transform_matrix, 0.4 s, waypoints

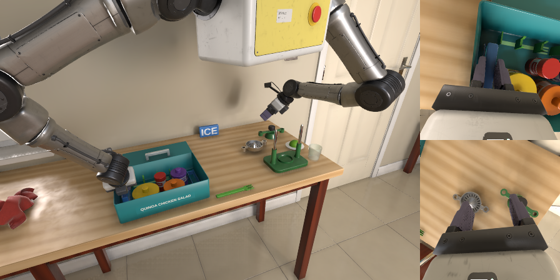R 237 -341 161, 61 21 -77, 32 -95 0, 70. L 288 366 71, 58 -18 -79, -29 -96 1, 20. Base. Camera -414 491 568, 71 -52 -46, -61 -79 -5
right matrix: 0.727 0.323 0.606 0.237 0.246 -0.946 0.209 -0.341 0.641 -0.003 -0.768 0.161; gripper: 0.070
left matrix: 0.760 -0.290 0.581 0.288 -0.225 -0.957 -0.184 0.366 0.610 0.009 -0.793 0.071; gripper: 0.020
base: 0.000 0.000 0.000

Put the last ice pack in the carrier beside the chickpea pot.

left matrix: 0.760 -0.289 0.582 0.288 -0.230 -0.957 -0.176 0.366 0.608 0.000 -0.794 0.070; gripper: 0.035
base: 0.000 0.000 -0.001
